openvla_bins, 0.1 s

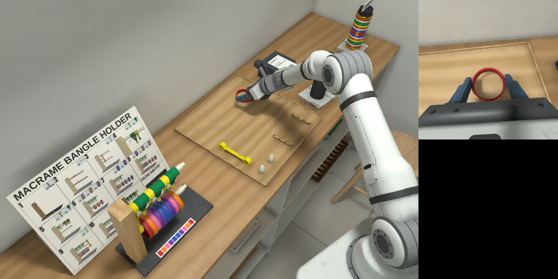R 141 -182 1418, -55 13 83, 63 -58 51, 68. Base. Camera 1015, 0 -65 -76

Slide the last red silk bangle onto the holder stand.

124 134 118 120 124 134 135 128 128 128
